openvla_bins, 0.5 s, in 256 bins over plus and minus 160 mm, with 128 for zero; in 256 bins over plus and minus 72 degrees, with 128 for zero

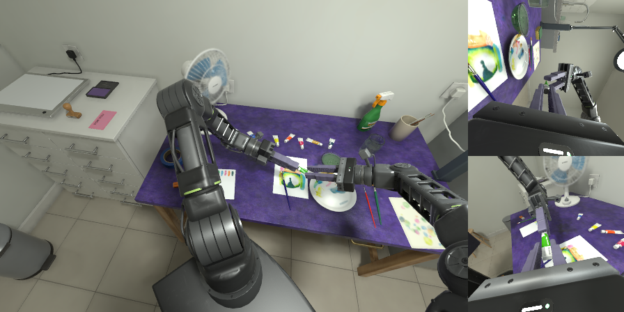R 277 59 750, -80 -1 60, 43 -71 56, 23. L 224 39 767, 89 42 -16, 5 -45 -89, 13. Camera 791, 0 -60 -80

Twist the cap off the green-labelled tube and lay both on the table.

128 128 128 128 128 128 49 127 127 128 55 93 141 22
